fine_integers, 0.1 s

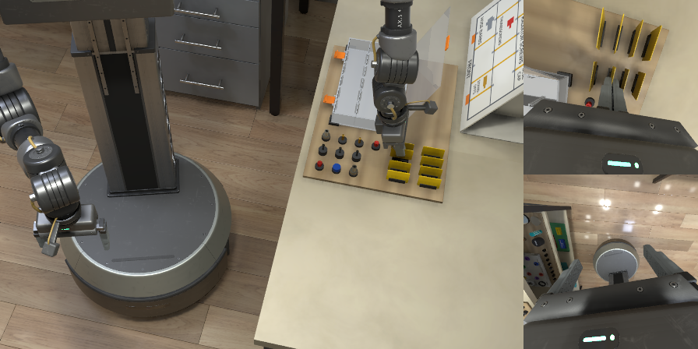R 519 -52 156, 0 0 -100, 0 -100 0, 110. L 257 689 57, 8 26 -96, 95 -30 0, 1. Base. Camera 1341 258 1554, -57 5 -82, 8 100 1
51934,-5220,15624,31406,1,-14,11000,25669,68881,5750,-23889,-17541,-3302,60,0,0,0

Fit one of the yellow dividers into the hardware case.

51914,-5274,15640,31414,1,-4,11000,24084,68220,9201,-23887,-17540,-3316,23,2,0,-2
